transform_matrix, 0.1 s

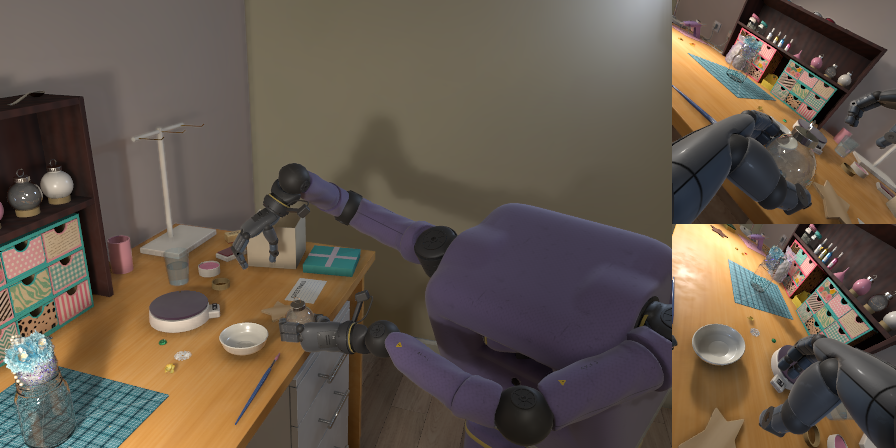R 518 -514 150, 0 -1 -100, 95 -32 0, 52, tips 17 6 105, 26 74 106, 7 74 106. L 527 -351 60, -25 -93 -26, -97 26 0, 58, tips 18 -3 106, 26 -77 106, 7 -77 106. Camera 1178 470 682, -63 -69 -36, -74 67 0
right matrix: 0.323 0.946 0.000 0.518 0.946 -0.323 -0.006 -0.514 -0.006 0.002 -1.000 0.150; gripper: 0.052; thumb: 0.017 0.006 0.105; index: 0.026 0.074 0.106; middle: 0.007 0.074 0.106
left matrix: -0.063 -0.967 -0.247 0.527 -0.252 0.255 -0.934 -0.351 0.966 0.003 -0.260 0.060; gripper: 0.058; thumb: 0.018 -0.003 0.106; index: 0.026 -0.077 0.106; middle: 0.007 -0.077 0.106

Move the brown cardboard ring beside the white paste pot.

right matrix: 0.206 0.979 0.001 0.522 0.979 -0.206 -0.004 -0.462 -0.004 0.002 -1.000 0.150
left matrix: -0.063 -0.968 -0.244 0.525 -0.252 0.252 -0.934 -0.364 0.966 0.002 -0.260 0.060; gripper: 0.043; thumb: 0.020 -0.012 0.106; index: 0.026 -0.071 0.107; middle: 0.007 -0.073 0.107
